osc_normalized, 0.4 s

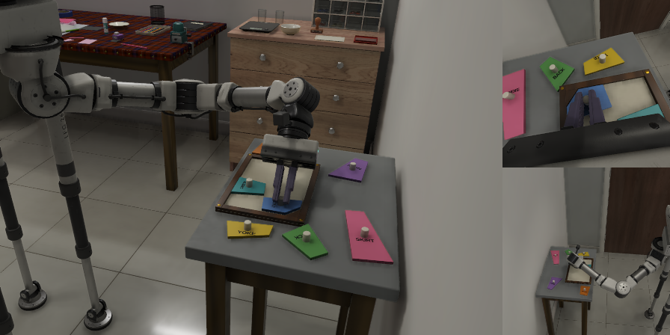R 807 -5 793, 7 -71 -70, -99 -10 1, 10. Base. Camera 987 -734 1262, -28 83 -48, 94 34 3

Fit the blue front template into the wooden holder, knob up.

[0.018, -0.015, -0.017, 0.002, -0.013, 0.013, 0.99, 0.000, 0.000, 0.000]
